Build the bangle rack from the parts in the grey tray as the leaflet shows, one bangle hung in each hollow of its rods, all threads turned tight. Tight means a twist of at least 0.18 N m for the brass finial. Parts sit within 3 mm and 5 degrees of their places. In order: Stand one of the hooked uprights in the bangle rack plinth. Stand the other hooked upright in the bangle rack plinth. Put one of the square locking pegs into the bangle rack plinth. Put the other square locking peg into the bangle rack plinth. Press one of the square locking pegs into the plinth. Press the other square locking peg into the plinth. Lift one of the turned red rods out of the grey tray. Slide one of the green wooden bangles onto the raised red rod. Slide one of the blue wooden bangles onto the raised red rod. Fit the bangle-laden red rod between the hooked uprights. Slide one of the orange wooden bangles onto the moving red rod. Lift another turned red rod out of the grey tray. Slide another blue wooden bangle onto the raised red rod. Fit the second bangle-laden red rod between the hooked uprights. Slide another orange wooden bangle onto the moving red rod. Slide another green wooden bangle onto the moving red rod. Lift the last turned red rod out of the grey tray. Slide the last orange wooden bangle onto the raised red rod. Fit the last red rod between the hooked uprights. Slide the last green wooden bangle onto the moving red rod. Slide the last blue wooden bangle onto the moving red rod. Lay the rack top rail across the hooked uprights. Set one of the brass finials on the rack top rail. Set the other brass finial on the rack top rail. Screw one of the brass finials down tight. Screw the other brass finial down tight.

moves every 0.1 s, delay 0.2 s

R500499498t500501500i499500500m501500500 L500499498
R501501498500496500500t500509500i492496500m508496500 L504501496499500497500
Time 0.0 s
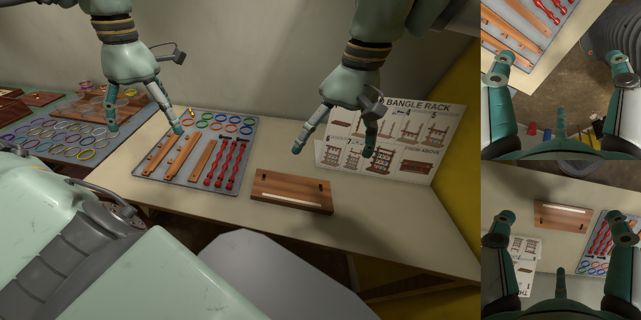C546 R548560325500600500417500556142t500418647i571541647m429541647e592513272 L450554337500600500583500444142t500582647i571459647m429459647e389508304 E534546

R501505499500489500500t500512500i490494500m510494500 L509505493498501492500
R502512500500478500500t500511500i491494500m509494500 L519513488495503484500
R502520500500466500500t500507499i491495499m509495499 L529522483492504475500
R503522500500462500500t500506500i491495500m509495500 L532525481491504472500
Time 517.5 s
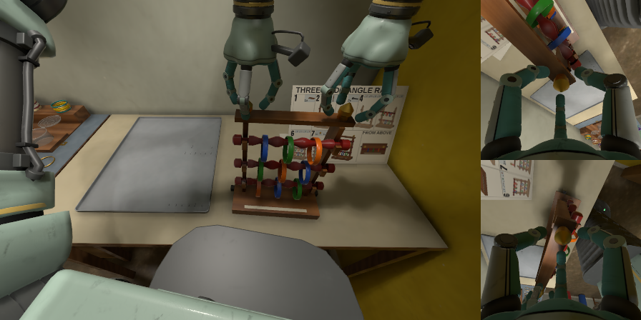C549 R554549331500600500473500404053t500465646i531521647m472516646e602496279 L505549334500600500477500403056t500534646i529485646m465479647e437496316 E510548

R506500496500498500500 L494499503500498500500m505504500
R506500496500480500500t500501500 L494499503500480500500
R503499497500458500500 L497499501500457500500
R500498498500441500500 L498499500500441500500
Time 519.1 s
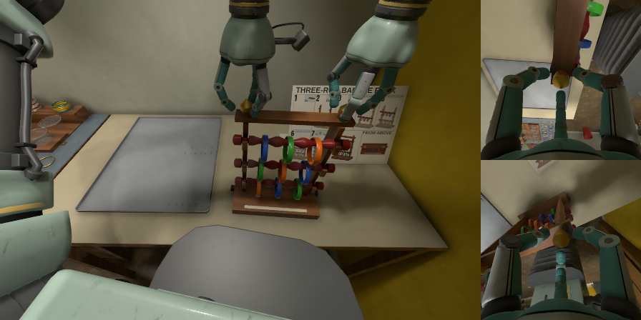C549 R556549330499600501552501414041t500472647i525515647m475515647e603496278 L503549335500600500555500417042t500529647i524486647m474485647e436497316 E510548

Rt500505500i495497500m504497500 Lt500495500i495503500m504502500
Rt500505500i495497500m504497500 Lt500495500i495503500m504502500
Rt500505500i495497500m504498500 Lt500495500i495503500m504502500
Rt500501500i497498500m505498500 Lt500499500i499501499m504502500
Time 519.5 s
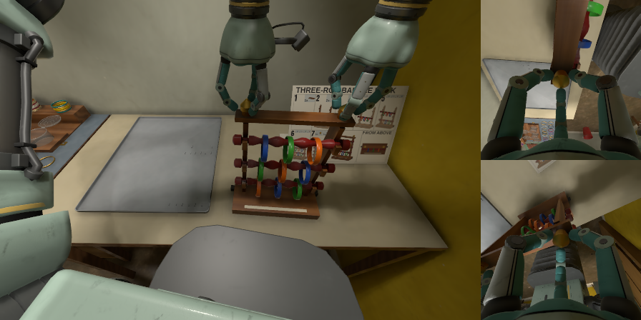C549 R556549330499600501552501414029t500478647i520511647m479512647e603496278 L503549335500600500555500417030t500523647i519489647m479488647e436497316 E510548

Ri500499499m505498500 Lm504502500
Rt500502499i497498499m501500500 Lm504503500
Rt500508497i490494496m506497497 Lt500495498i495503498m503502498
Rt500513495i484491493m511493494 Lt500490496i488507495m509505495
Ri484491492m512492493 Lt500487495i485509493m512507493
R499499499500502500500i485491492m512493493 L499498499500502500500
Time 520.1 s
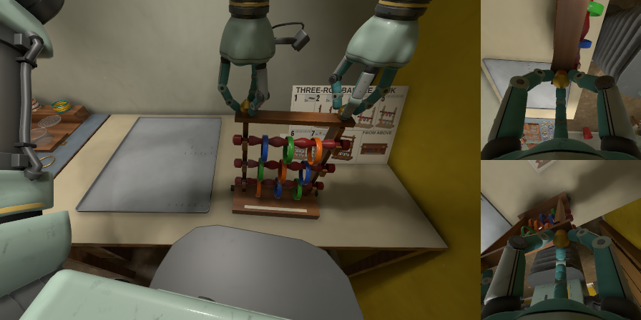C549 R556549330499600501552501414023t500480647i518510647m483510647e603496278 L503549335500600500555500417025t500521647i517490647m483490647e436497316 E510548

R499499499500519500500 L499498499500519500500
R499499499500540500500e496498501 L499498499500540500500
R500499498500555500500t500512495i484491492 L499498499500555500500t500488495i487510493m513506493
R500498498499559500500t500514494i481493491m513489492 L498498498500559500500t500487494i486513492m517505492
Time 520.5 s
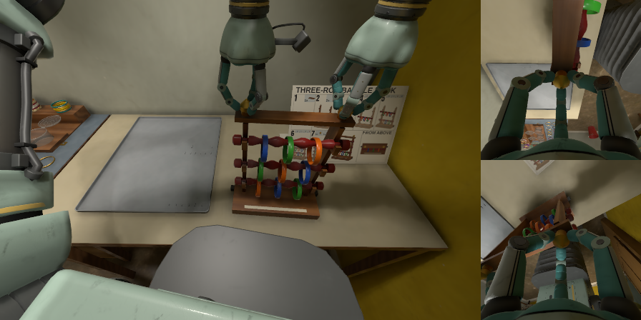C549 R556549330499600501541501409022t500481647i518509647m485510646e603496278 L503549335500600500545500410023t500520647i515489646m483492646e436497316 E510548

R499498498499543500500t500515493i478495490m512484491 L498498499500543500500t500485493i487517490m520503491
R499498499500523500500t500516492i477498489m512481490 L499498499500523500500t500484493i488520490m520502491
Ri478501490m510478490 Li490523490m520500492
R498498498i477503491m509476490 Li490524490m519498492
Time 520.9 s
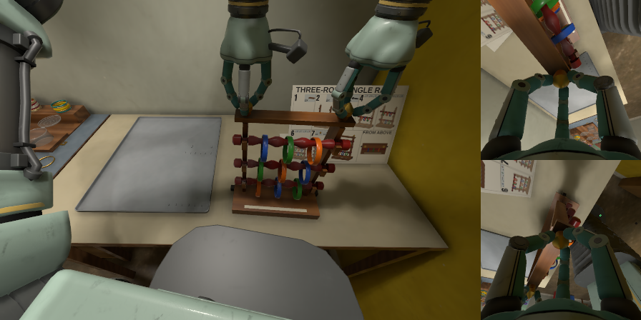C549 R556549330500600500481500402022t500481647i518502646m488516646e603496277 L503549335500600500485500401022t500520647i511485646m483496645e435497316 E510548

Ri477504491m509475490 Li491525489m519497492
Rt500512495i481502493m508480492 Lt500487494i491520491m515500494
Rt500505498i493500498m504494498 Lt500495498i496506498m506500498
Rt500499500i501500500m500501500 Lt500501500i500499500m499500500
Rt500498500i501501500m498501500 Lt500502500i502499500m498499500
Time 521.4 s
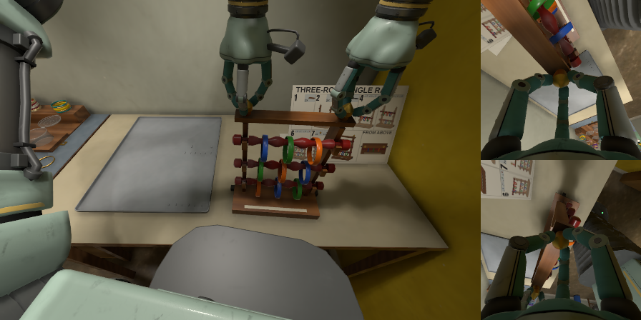C549 R556549330500600500478500402022t500481647i518502646m488516646e603496277 L503549335500600500482500402022t500520647i511485646m483497645e435497316 E510548

Rt500497500i502502500m497501500 Lt500503500i503499500m498498500
Rt500497500i502503500m496501500 Lt500503500i504499500m498497500
Rt500490500i509510500m489502501 Lt500509499i512498500m492491500
Ri507511500m490500501 Lt500507500i512500501m493491501
R499498499i504509500m492498500 Li509501500m495493501
